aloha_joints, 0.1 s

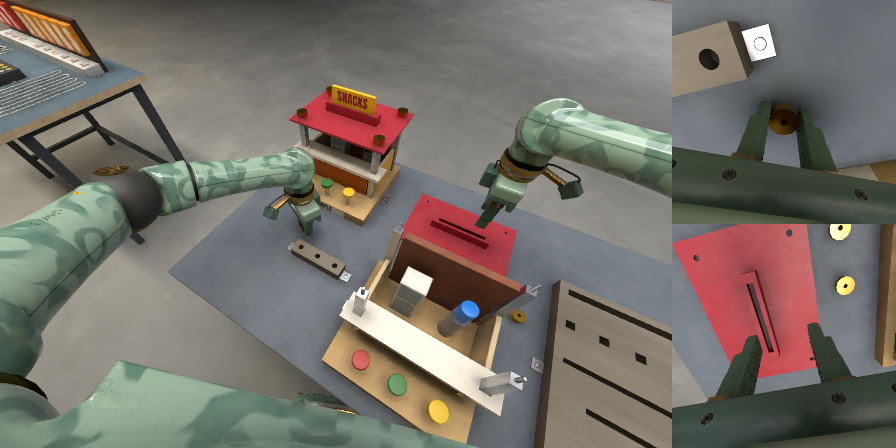R joints 92 38 -96 80 117 -96 2, 558 -237 146, -1 0 -100, -94 35 1, 46. L joints 72 28 -87 73 96 -89 26, 539 177 14, 0 0 -100, 73 68 0, 27. Torso joints 316. Base. Camera 147 14 583, 59 12 -80, 19 -98 0
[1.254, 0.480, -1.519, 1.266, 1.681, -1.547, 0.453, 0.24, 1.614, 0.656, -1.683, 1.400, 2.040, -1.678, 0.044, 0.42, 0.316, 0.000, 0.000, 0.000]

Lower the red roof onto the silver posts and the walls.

[1.254, 0.480, -1.519, 1.266, 1.682, -1.548, 0.452, 0.00, 1.518, 0.542, -1.654, 1.166, 1.963, -1.599, -0.101, 0.42, 0.316, 0.000, 0.000, 0.000]
